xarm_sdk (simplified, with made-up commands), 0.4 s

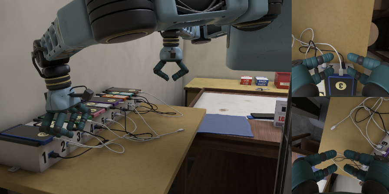R 333 -119 1026, 0 -2 -100, 93 36 0, 13, tips 19 -15 109, 19 15 109, -19 15 109, -19 -15 109. L 482 290 944, -11 -7 -99, 1 100 -7, 25, tips 19 21 109, 19 -21 109, -19 -22 109, -19 22 109. Base. Camera 79 779 1199, 36 -90 -24, -93 -37 -1
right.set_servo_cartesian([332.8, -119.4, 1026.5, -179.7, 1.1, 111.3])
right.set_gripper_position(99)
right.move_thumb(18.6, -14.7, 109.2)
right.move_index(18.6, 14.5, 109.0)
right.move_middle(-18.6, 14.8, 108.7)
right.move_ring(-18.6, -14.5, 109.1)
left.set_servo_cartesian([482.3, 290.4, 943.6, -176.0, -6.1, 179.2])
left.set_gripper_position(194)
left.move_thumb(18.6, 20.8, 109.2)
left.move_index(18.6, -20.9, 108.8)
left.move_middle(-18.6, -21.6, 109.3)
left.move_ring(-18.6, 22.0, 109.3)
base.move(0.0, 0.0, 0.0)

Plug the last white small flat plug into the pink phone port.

right.set_servo_cartesian([312.5, -79.0, 966.7, -180.1, -0.9, 69.9])
right.move_thumb(18.6, -14.7, 109.3)
right.move_index(18.6, 14.2, 108.9)
right.move_middle(-18.6, 14.7, 108.8)
right.move_ring(-18.6, -14.2, 109.0)
left.set_servo_cartesian([428.9, 282.4, 1035.9, -178.1, -0.2, 179.9])
left.set_gripper_position(116)
left.move_thumb(18.6, 15.3, 108.1)
left.move_index(18.6, -14.5, 107.8)
left.move_middle(-18.6, -14.7, 107.7)
left.move_ring(-18.6, 15.0, 107.7)
